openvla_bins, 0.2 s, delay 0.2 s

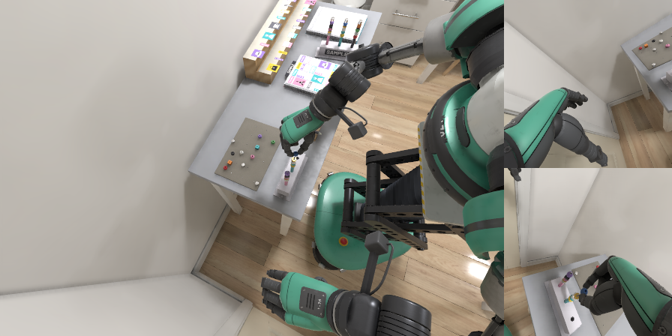R 119 -43 613, 11 47 87, -97 24 0, 3, tips 15 33 124, 16 58 126, 7 44 67, -10 41 59, -22 40 54. L 94 236 458, 10 39 92, 97 16 -17, 96, tips 15 12 123, 21 -106 124, 4 -106 125, -13 -107 122, -28 -104 102. Base. Camera 1537, -10 -39 -92

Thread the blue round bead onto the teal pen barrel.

128 128 128 128 128 128 1 128 128 128 128 128 128 128 128 128 128 128 128 128 128 128 128 128 128 128 128 128 255 128 128 128 128 128 128 128 128 128 128 128 128 128 128 128 128 128 128
